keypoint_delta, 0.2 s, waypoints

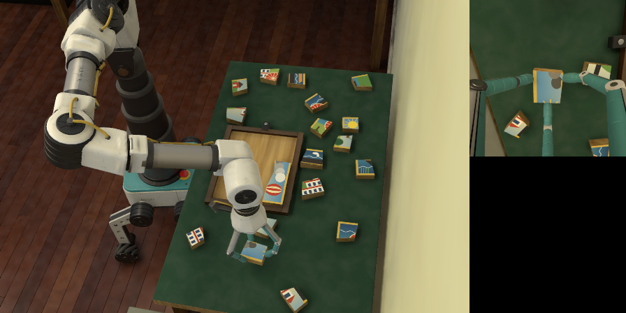R -83 1291 712, 0 100 0, 75 0 66, 53, tips 0 -33 199, 29 17 199, -28 17 199. Base. Camera 1354, -8 78 62, 99 10 0

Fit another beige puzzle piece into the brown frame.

R518496568527501498473501504t500505499i493496499m507496499 B500501500
